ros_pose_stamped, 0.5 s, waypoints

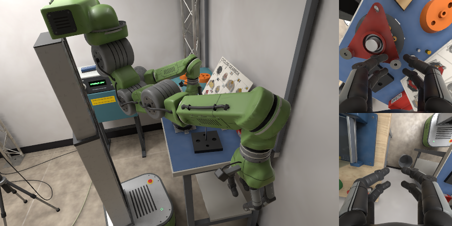R 262 -716 279, 0 0 -100, 0 100 0, 25, tips 18 -20 146, 18 21 146, -18 21 146, -18 -20 147. L 457 -66 120, 0 0 -100, 89 45 0, 32, tips 19 24 147, 18 -25 147, -18 -25 146, -18 25 147. Base. Camera 9 -951 759, 27 79 -56, 92 -38 -11
right_pose: {position: {x: 0.2616, y: -0.7163, z: 0.2793}, orientation: {x: 0.000, y: -1.000, z: -0.001, w: 0.000}}
right_gripper: {position: 0.0246}
right_thumb: {thumb_x: 0.0184, thumb_y: -0.0201, thumb_z: 0.1462}
right_index: {index_x: 0.0184, index_y: 0.0205, index_z: 0.1464}
right_middle: {middle_x: -0.0184, middle_y: 0.0205, middle_z: 0.1464}
right_ring: {ring_x: -0.0184, ring_y: -0.0198, ring_z: 0.1466}
left_pose: {position: {x: 0.4565, y: -0.0658, z: 0.1204}, orientation: {x: -0.524, y: -0.852, z: 0.001, w: 0.002}}
left_gripper: {position: 0.0324}
left_thumb: {thumb_x: 0.0189, thumb_y: 0.0238, thumb_z: 0.1468}
left_index: {index_x: 0.0184, index_y: -0.0246, index_z: 0.1465}
left_middle: {middle_x: -0.0184, middle_y: -0.0247, middle_z: 0.1464}
left_ring: {ring_x: -0.0184, ring_y: 0.0249, ring_z: 0.1467}
base: {forward: 0.0000, left: 0.0000, turn_left: 0.000}

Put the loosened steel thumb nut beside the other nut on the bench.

right_pose: {position: {x: 0.2616, y: -0.7162, z: 0.2792}, orientation: {x: 0.000, y: -1.000, z: -0.001, w: 0.001}}
right_thumb: {thumb_x: 0.0184, thumb_y: -0.0203, thumb_z: 0.1463}
right_index: {index_x: 0.0184, index_y: 0.0207, index_z: 0.1461}
right_middle: {middle_x: -0.0184, middle_y: 0.0207, middle_z: 0.1461}
right_ring: {ring_x: -0.0184, ring_y: -0.0200, ring_z: 0.1461}
left_pose: {position: {x: 0.4464, y: -0.0784, z: 0.1200}, orientation: {x: -0.881, y: -0.472, z: -0.001, w: -0.001}}
left_gripper: {position: 0.0325}
left_thumb: {thumb_x: 0.0189, thumb_y: 0.0238, thumb_z: 0.1463}
left_index: {index_x: 0.0184, index_y: -0.0245, index_z: 0.1466}
left_middle: {middle_x: -0.0184, middle_y: -0.0247, middle_z: 0.1463}
left_ring: {ring_x: -0.0184, ring_y: 0.0253, ring_z: 0.1465}
